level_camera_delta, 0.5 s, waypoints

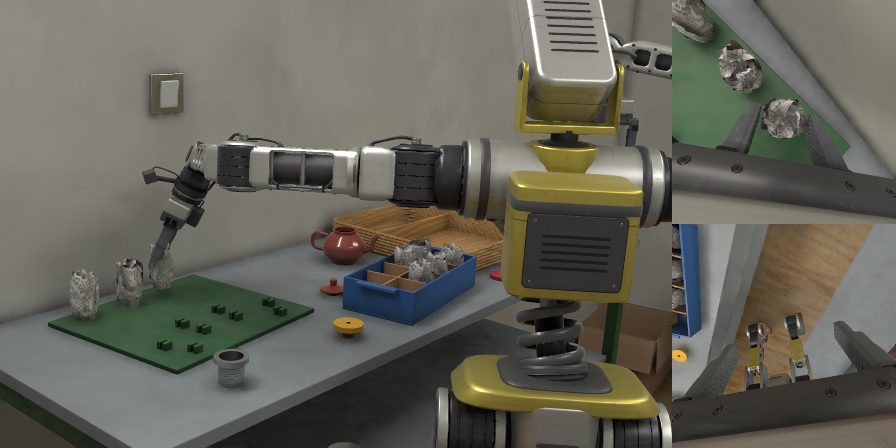R 507 281 1626, 0 100 0, 100 0 -8, 110. L -340 508 1697, -42 91 2, 6 0 100, 53. Base. Camera 619, 1 25 97, 100 -4 0

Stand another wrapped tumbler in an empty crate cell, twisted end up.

R500500500 L567421509500515500494 B500500500
